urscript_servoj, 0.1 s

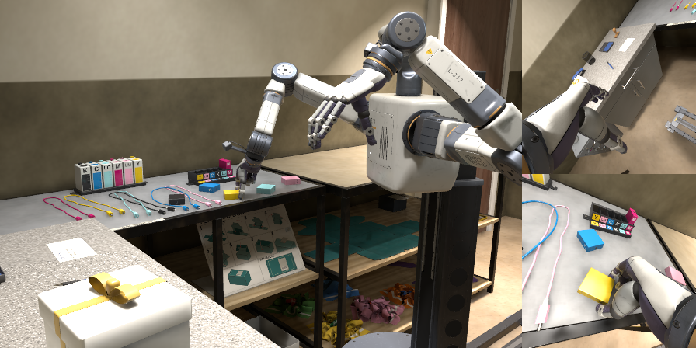R joints -60 144 38 114 77 -83 167, 510 -304 18, 20 0 -98, 0 -100 0, 38, tips 15 10 125, 15 81 125, 6 44 74, -10 40 66, -22 39 60. L joints 98 88 -53 108 91 -98 20, 420 460 315, 0 0 -100, -100 0 0, 96, tips 15 12 123, 21 -106 124, 4 -106 125, -13 -107 122, -28 -104 102. Torso joints 576. Base. Camera 753 1340 458, -19 -96 -22, -98 19 0
servoj([-1.0534, 2.5176, 0.6616, 1.9875, 1.3442, -1.4436, 2.9138]) # right
rq_move(155) # right
set_thumb([0.015, 0.010, 0.125]) # right
set_index([0.015, 0.081, 0.125]) # right
set_middle([0.006, 0.044, 0.074]) # right
set_ring([-0.010, 0.040, 0.066]) # right
set_little([-0.022, 0.039, 0.060]) # right
servoj([1.7070, 1.5303, -0.9299, 1.8819, 1.5923, -1.7028, 0.3477]) # left
rq_move(0) # left
set_thumb([0.015, 0.012, 0.123]) # left
set_index([0.021, -0.106, 0.124]) # left
set_middle([0.004, -0.106, 0.125]) # left
set_ring([-0.013, -0.107, 0.122]) # left
set_little([-0.028, -0.104, 0.102]) # left
set_torso([0.576])
set_base([0.000, 0.000, 0.0000])

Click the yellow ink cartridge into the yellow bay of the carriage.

rq_move(170) # right
set_thumb([0.015, 0.013, 0.125]) # right
set_index([0.015, 0.075, 0.126]) # right
set_middle([0.006, 0.044, 0.073]) # right
set_ring([-0.010, 0.040, 0.067]) # right
set_little([-0.021, 0.040, 0.059]) # right
set_base([0.000, 0.000, 0.0001])
